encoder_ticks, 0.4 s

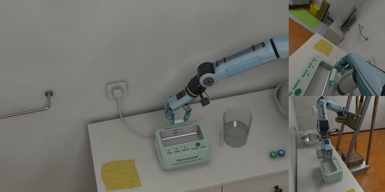R joints -31 68 49 67 -46 29 -7, 623 630 207, 0 0 -100, 10 99 0, 35, tips 15 21 124, 21 72 126, 4 70 125, -12 65 122, -28 67 109. Torso joints 728. Camera -581 925 1554, 71 -10 -70, -20 -98 -7
1698,2818,2607,2807,1527,2380,1970,35,15,21,124,21,72,126,4,70,125,-12,65,122,-28,67,109,728

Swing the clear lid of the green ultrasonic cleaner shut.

1646,2812,2510,2891,1498,2259,2071,20,16,26,123,21,68,125,4,69,125,-12,65,122,-28,67,109,728
